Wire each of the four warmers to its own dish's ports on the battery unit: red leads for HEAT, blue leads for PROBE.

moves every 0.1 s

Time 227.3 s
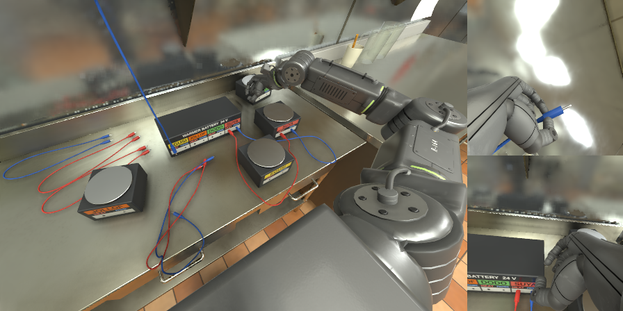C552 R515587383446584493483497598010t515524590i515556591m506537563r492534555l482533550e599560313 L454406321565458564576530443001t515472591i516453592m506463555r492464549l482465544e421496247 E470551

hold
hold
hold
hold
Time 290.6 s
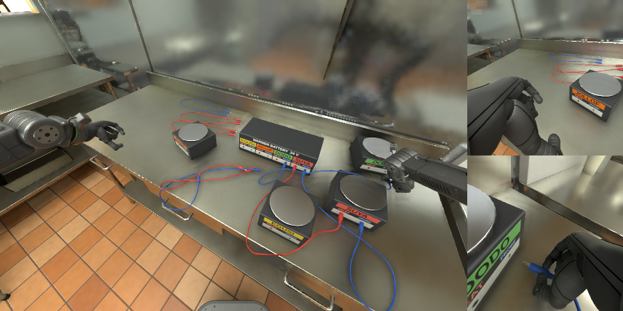C545 R654636344502591541592514465001t515528591i515547592m506538554r492535548l482534544e623563265 L412590356551584520533502406034t513493593i513429594m505463562r492466555l482467550e375551253 E500545

R503499507502498499500
R505499510502497499500i501494497m500500499r500501499l500501499
R505499510502497499500
R503499508
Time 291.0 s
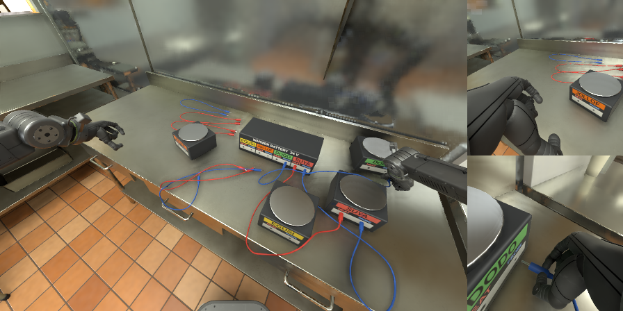C545 R655636347501591542593514467001t515529591i515547592m506538553r492536548l482535543e622564267 L412590356551584520533502406034t513493593i513429594m505463562r492466555l482467550e375551253 E500545

R502499505
R502499504
R502499504
hold
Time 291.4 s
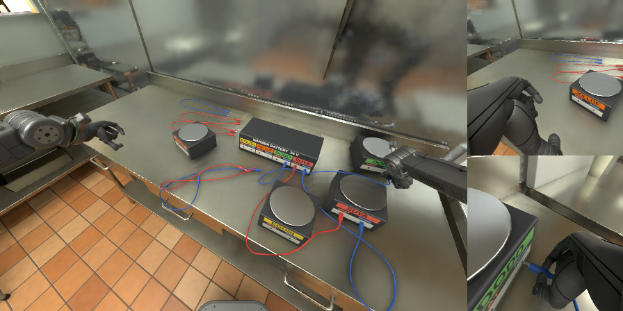C545 R656636349501590543594514468001t515529591i515547592m506538553r492536547l482535543e621564269 L412590356551584520533502406034t513493593i513429594m505463562r492466555l482467550e375551253 E500545

R500499502
hold
hold
Rt500507497i501493496
